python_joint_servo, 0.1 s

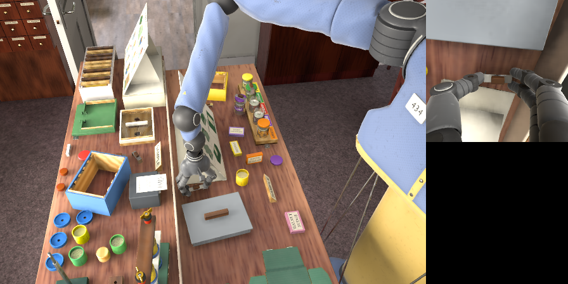R joints 82 64 -124 108 -52 -15 135, 532 -477 817, 0 -1 -100, 100 -9 0, 50, tips 0 -37 176, 15 36 178, -15 35 178. Torso joints 885. Base. Camera 810 343 1956, -27 -64 -72, -92 39 0
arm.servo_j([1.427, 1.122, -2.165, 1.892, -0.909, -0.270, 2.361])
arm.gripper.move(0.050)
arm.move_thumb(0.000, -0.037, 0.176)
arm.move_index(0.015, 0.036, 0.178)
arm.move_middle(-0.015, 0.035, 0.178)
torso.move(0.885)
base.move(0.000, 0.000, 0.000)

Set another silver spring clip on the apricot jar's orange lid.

arm.servo_j([1.467, 1.153, -2.160, 1.954, -0.957, -0.276, 2.389])
arm.gripper.move(0.035)
arm.move_thumb(0.000, -0.026, 0.173)
arm.move_index(0.015, 0.026, 0.176)
arm.move_middle(-0.015, 0.028, 0.176)
